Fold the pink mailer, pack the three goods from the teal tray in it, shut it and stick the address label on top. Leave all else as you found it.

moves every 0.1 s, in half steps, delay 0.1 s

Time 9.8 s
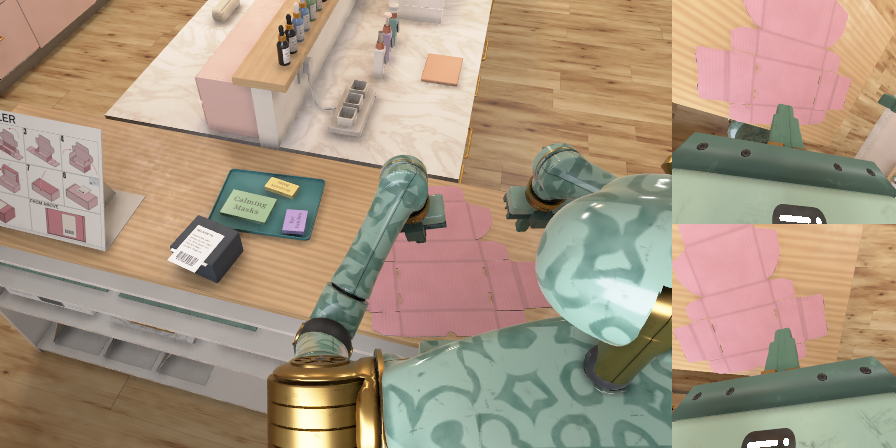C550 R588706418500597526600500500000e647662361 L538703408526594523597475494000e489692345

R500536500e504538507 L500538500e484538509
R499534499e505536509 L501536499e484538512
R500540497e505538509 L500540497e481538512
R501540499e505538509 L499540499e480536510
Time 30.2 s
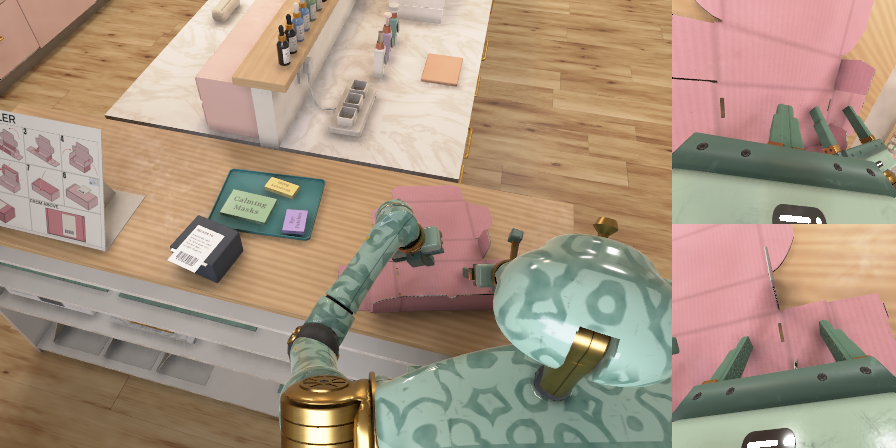C550 R581749423499577563600500501094e649694363 L547742424542588520591459491000e484713356

L406502534501492531500
L403500536503492533500e478480515
L405498535503492533500
L411498533503492533500
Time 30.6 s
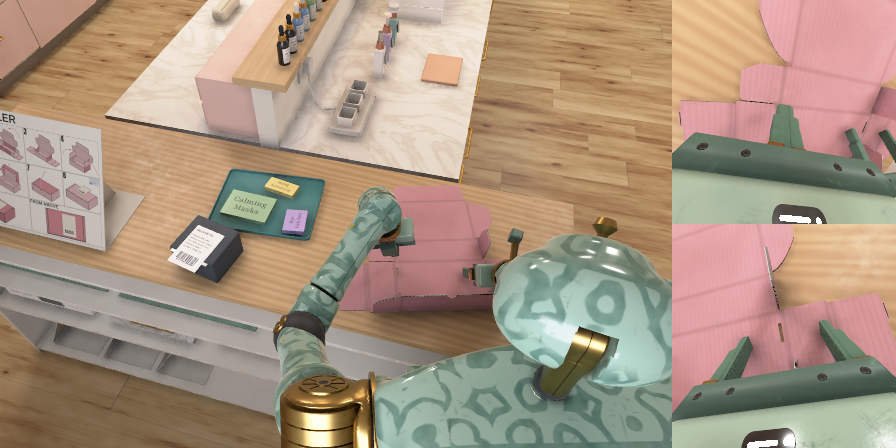C550 R581749423499577563600500501094e649694363 L527742431520595524598481496000e478709359

L424504529501492528500
L445510520502494520500
L467518514501498510500
L483528508
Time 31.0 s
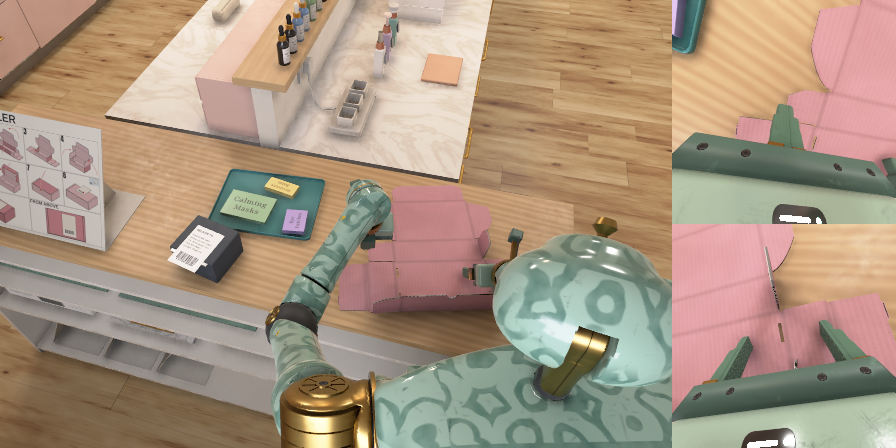C550 R581749423499577563600500501094e649694363 L512743436501597526600499500000e475705362

L496536504
L501536501501498501500
L501528501
L507518502500500500500
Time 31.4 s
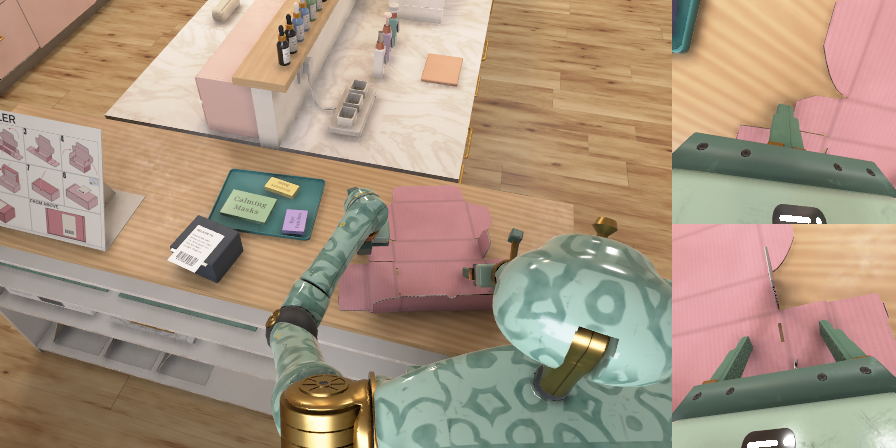C550 R581749423499577563600500501094e649694363 L511750437500596526600500501000e475707360

L513506502
L515506502
L514506503
hold
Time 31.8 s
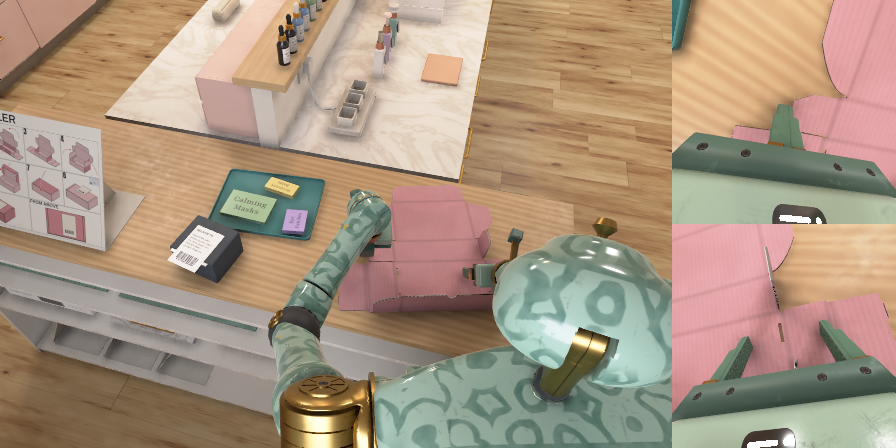C550 R581749423499577563600500501094e649694363 L512751437499597526600500501000e476707361

hold
R501528501 L508504503
R501530501 L508502503
L508494503
L510484502
L513474502
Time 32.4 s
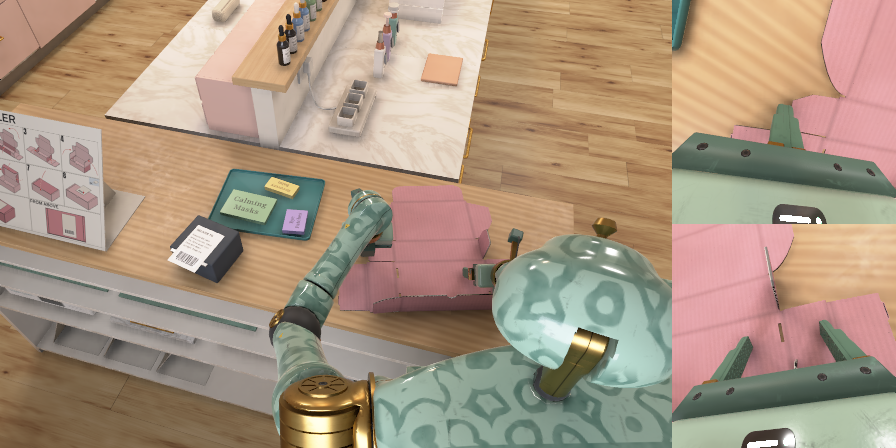C550 R581749423499577563600500501094e649694363 L512750437499597526600501501000e477707361

L517472504
L522470504499502496500
L530468503500502494500
L535472503500502494500
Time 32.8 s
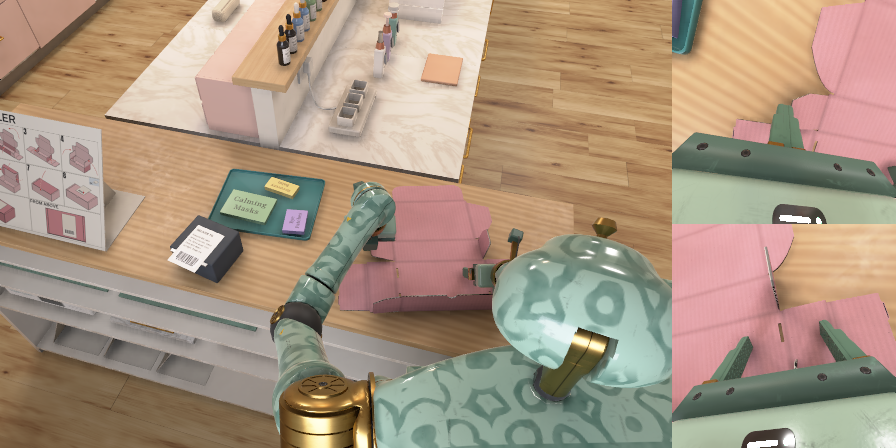C550 R582749423499577563600500501094e649694363 L514744437499597526600500501000e478705362

L538480503499502493500
L544488503500502492500
L549496504499502493500
L547504504500500494500
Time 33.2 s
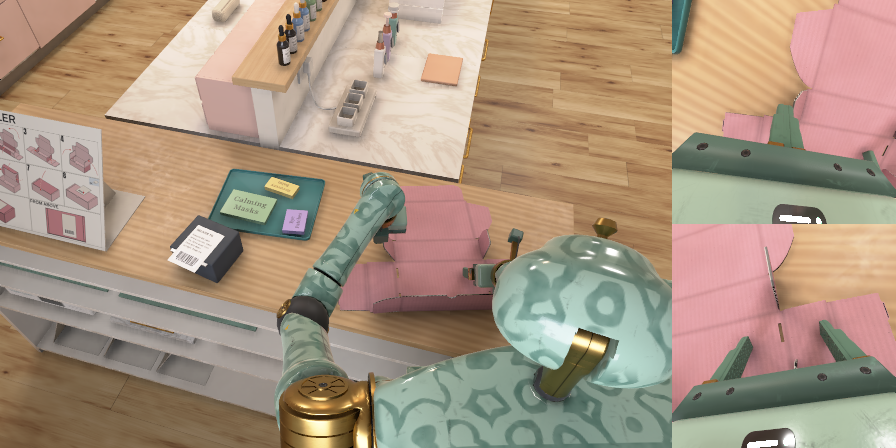C550 R582749423499577563600500501094e649694363 L523738437504596526600496499000e483703365

L547514504500500494500
L544520503
L541520503
L535526503
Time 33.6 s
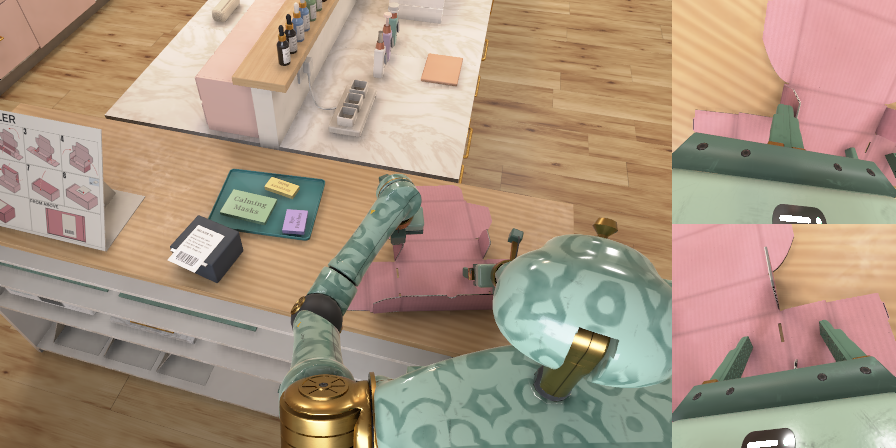C550 R582749423499577563600500501094e649694363 L531740437507596526600493500000e487703365

L530530503
L521532502
L514532503
L507524502
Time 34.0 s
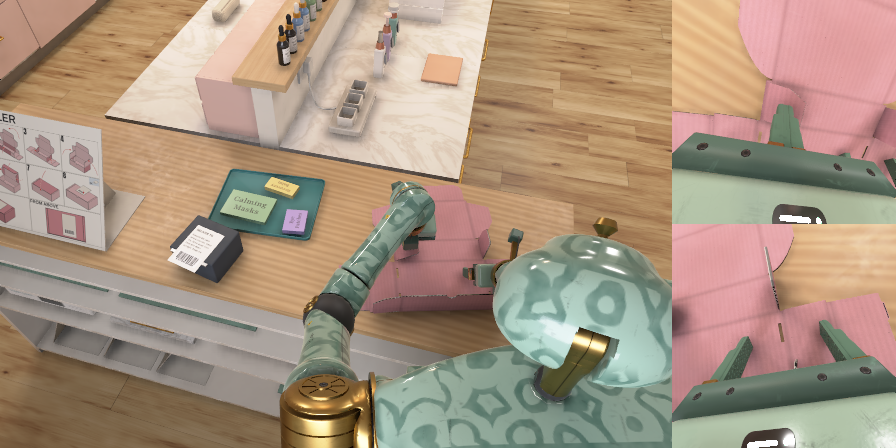C550 R582749423499577563600500501094e649694363 L538747437507596526600493499000e493704365

L501514499
L498504483499500501500
L495496464496500504526
L489486456493500507500
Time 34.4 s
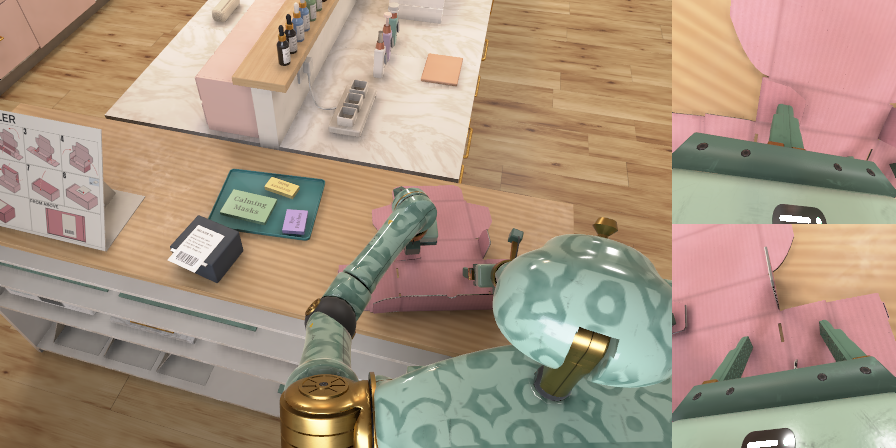C550 R582749423499577563600500501094e649694363 L539748434506596526600494500000e491707363

L481478461490498509530
L468478486488498508500
L461484517488498505496
L472492552491498502500
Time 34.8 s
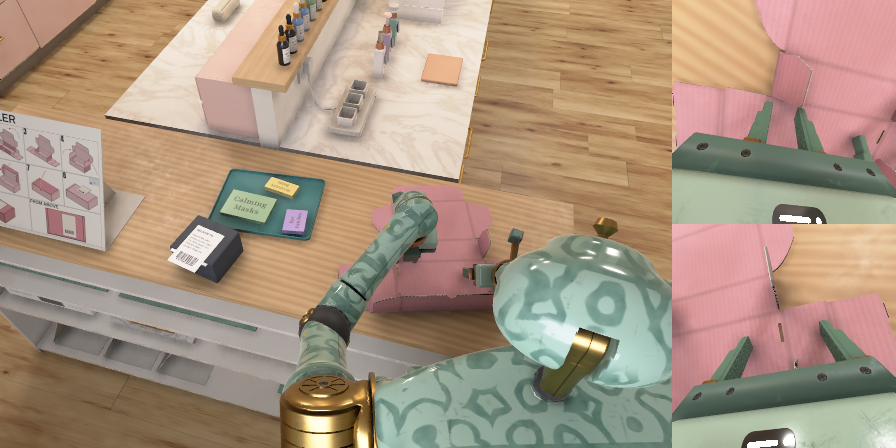C550 R582749423499577563600500501094e649694363 L533744428501598519600499501032e489706363

L489496575494500500496
L497498562
L499500541500500500496
L500500521
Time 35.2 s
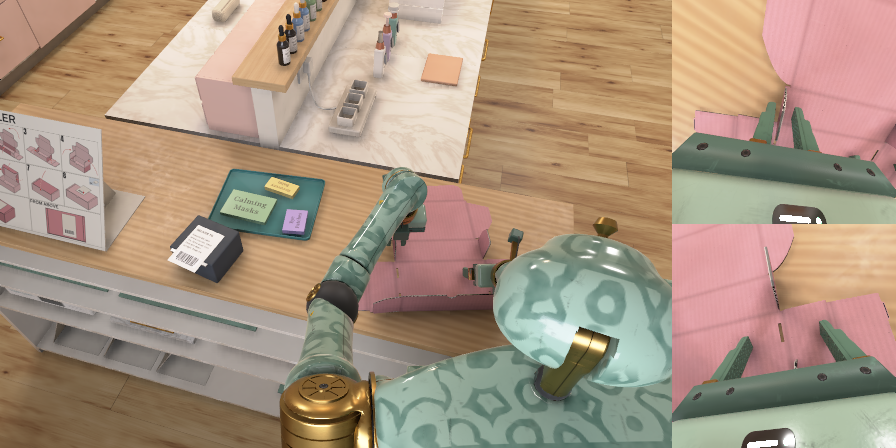C550 R582749423499577563600500501094e649694363 L531743440500599515600499501024e494698369

L501500510501500501496
hold
L500502503500500500496
hold
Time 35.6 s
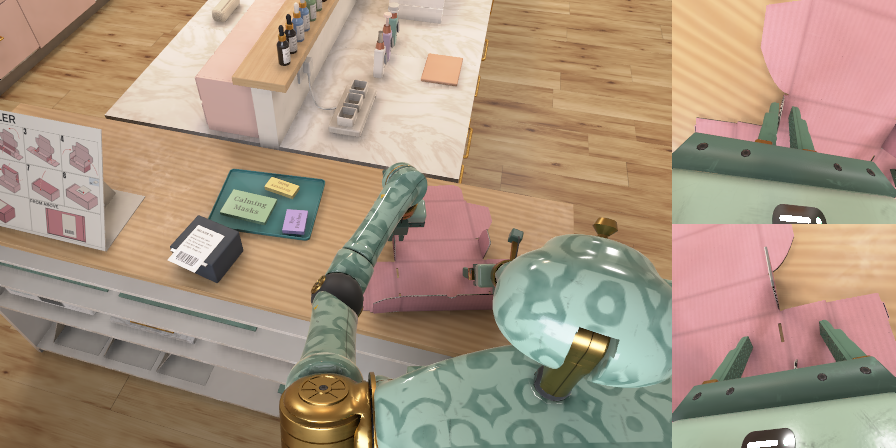C550 R582749423499577563600500501094e649694363 L531743442500599516600500501016e496695371

L500504503500500500497
hold
L500502503500500500497
hold
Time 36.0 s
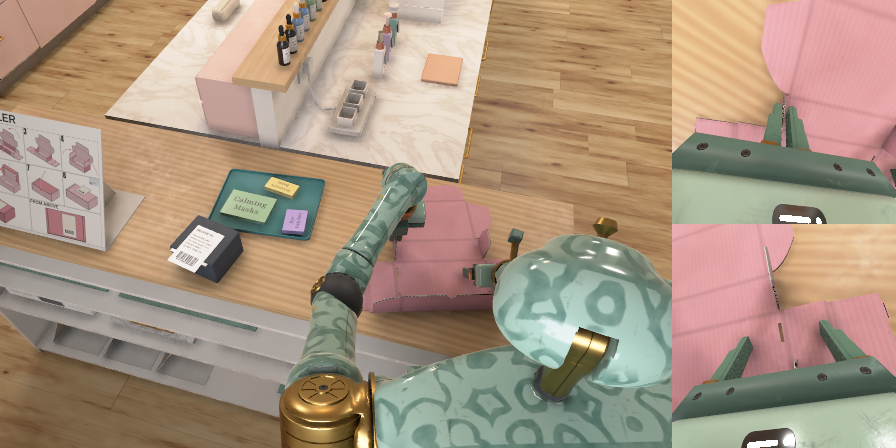C550 R582749423499577563600500501094e649694363 L530743442500599516600500501003e495696371

R501530501
hold
hold
L502496496
L502490490
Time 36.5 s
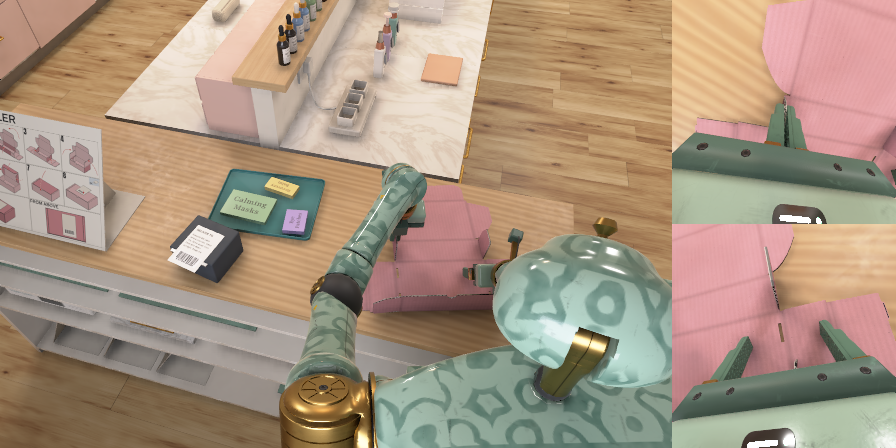C550 R582749423499577563600500501094e649694363 L530743442500599516600500501003e495696370

L502486482
L503486476500500500500
L504488478513500499500
L504492483527500500500e456540470
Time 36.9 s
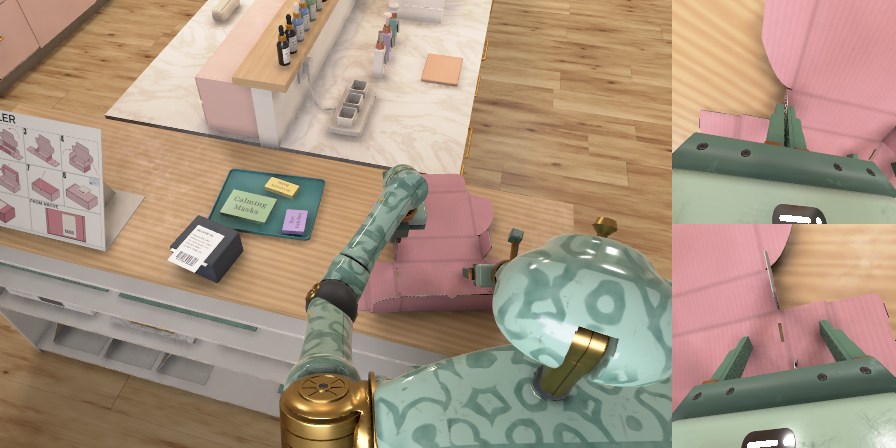C550 R581749423499577563600500501094e649694363 L530740438499598518600501501003e493699369

L504494483531502499500
L504494483534502499500
L505496482534502499500
L505498479534502499500
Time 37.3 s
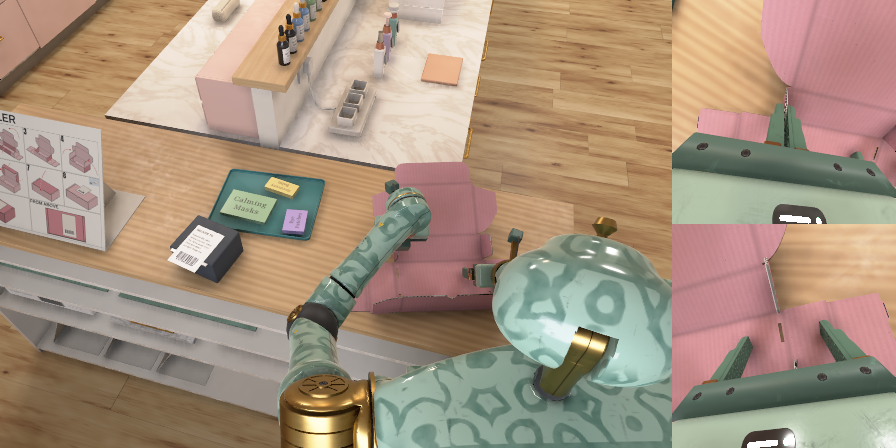C550 R581749423499577563600500501094e649694363 L530738435499591541600501502003e483708361

L504502478531502499500
L505504476528502499500
L506510471516502499500
L506516465
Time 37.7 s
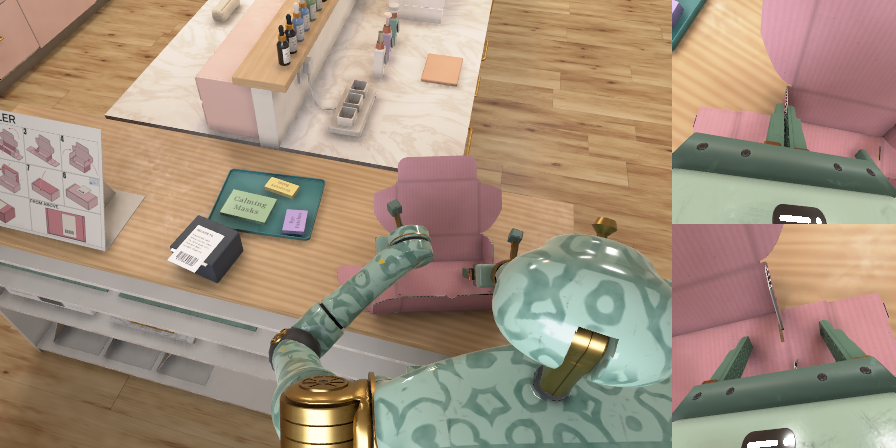C550 R581749423499577563600500501094e649694363 L530737430499576565600500502003e475715351

L507522464490502498500
L506524468482502498500
L507518480
hold
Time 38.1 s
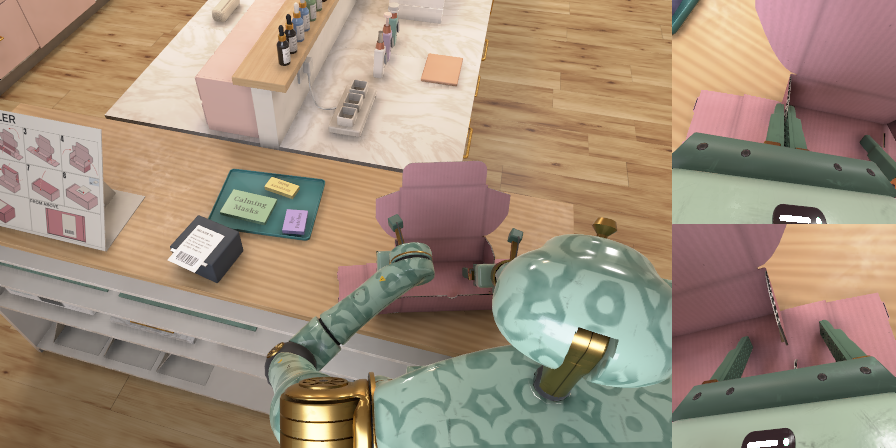C550 R581749423499577563600500502094e649694363 L530740423499579561600500502003e475718349

L504508499494502500500
hold
hold
hold
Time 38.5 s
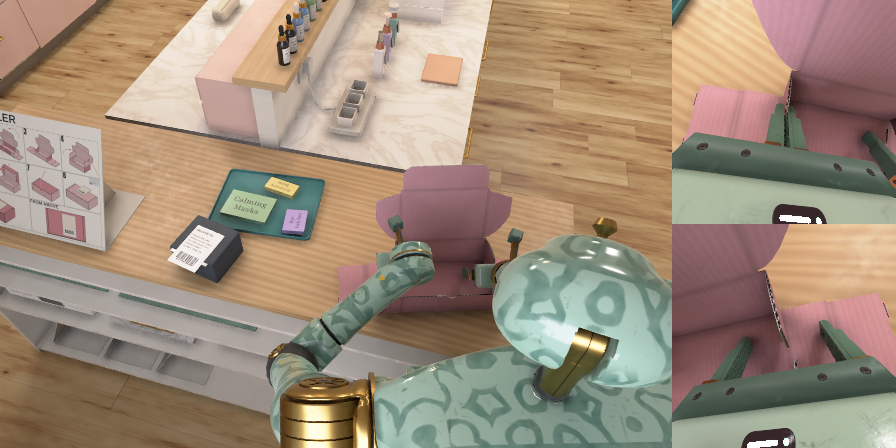C550 R581749423499577563600500502094e649694363 L530741423499580559600500502003e475718349

L504508499
L503512492499500499500
L502516485503500500500
L502520485514500501500
R504528502 L502520487524500500500e471508475
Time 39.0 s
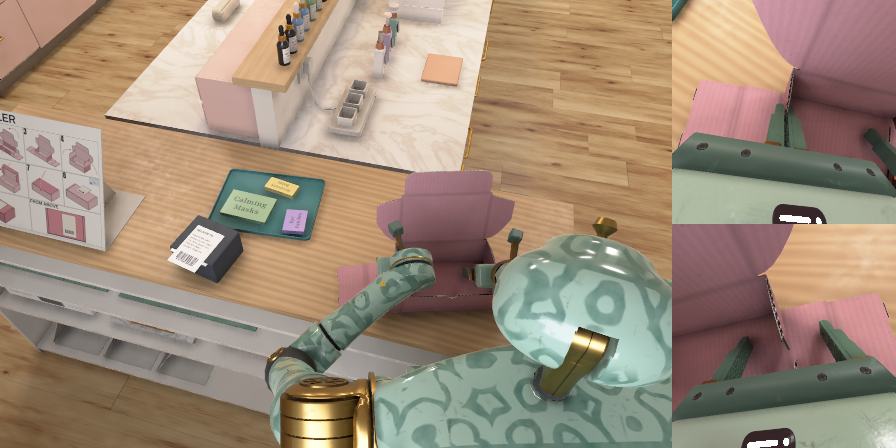C550 R581749423499577563600500502094e649694363 L530742420498576564600500503003e473719346

R504514502 L500520492527502500500
R503502500500502500460 L502516496523502501500
R501498501501502499460 L501510499514502501500
R499498501501502499460e494496505
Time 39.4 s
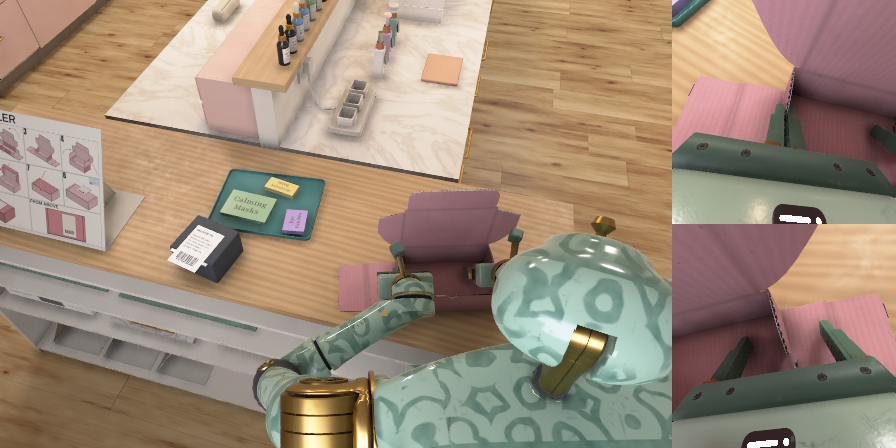C550 R582748423499578563600500501066e649694363 L530745419498564577600500503003e469721341

R496500501501500499460
R497502500500500500460
R499502499500500500460
R500502500500500500483
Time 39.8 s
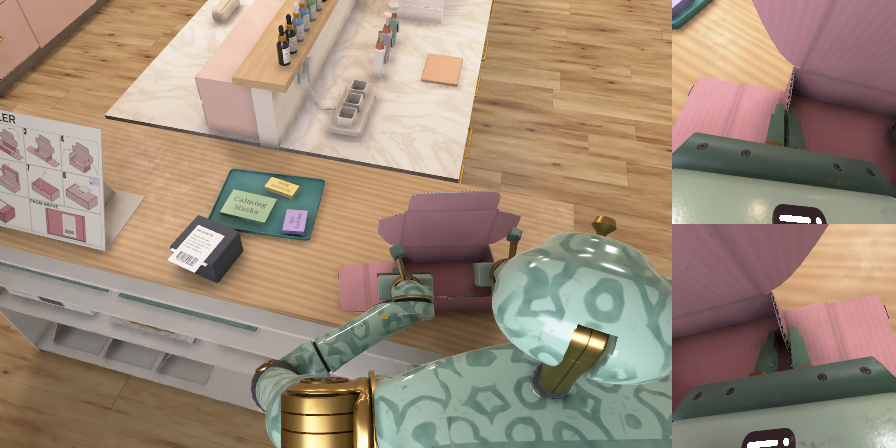C550 R581748423500578563600500501005e649693364 L530745419499564577600500502003e469721341

R500502500
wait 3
R499518499
R499530499 L500506500497500500513
R500534500
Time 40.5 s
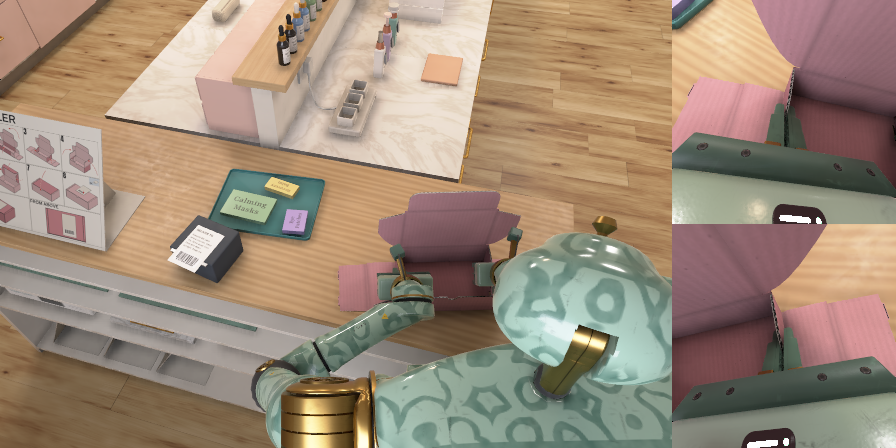C550 R581748423500578563600500501003e649693364 L530745419498564577600500502003e469721341

L500504500
hold
hold
L500498497
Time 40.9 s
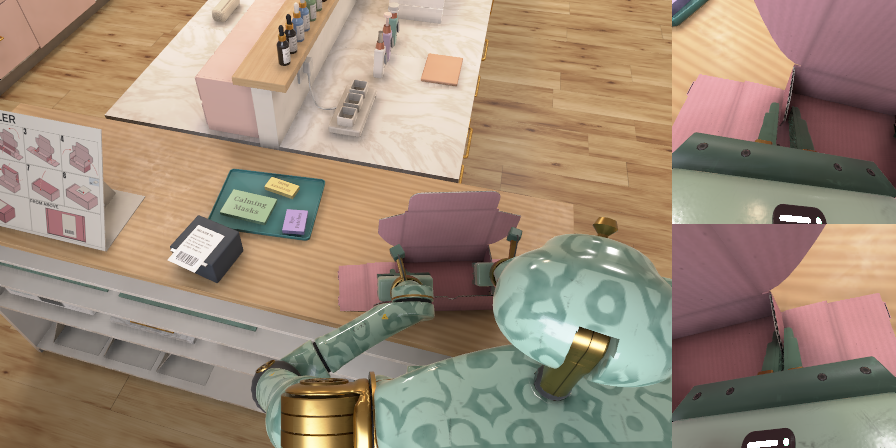C550 R581749423500578563600500500003e649693364 L530745419499565576600500502016e469721341

L500492492
L500478476490500501500
L502466460480500499500
L501464456476500500500e520510492
